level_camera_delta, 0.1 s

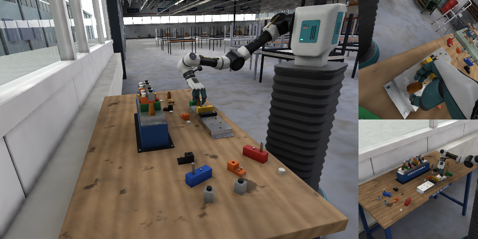R 99 385 1227, 0 100 0, 60 0 -80, 35, tips 15 22 124, 23 71 125, 6 72 125, -10 40 66, -22 39 60. Base. Camera 1327, -1 37 93, 100 4 0

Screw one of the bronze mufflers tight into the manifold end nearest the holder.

R501499502500500499501t500499500i500500500m500501500r500500500l500500500 B500500500
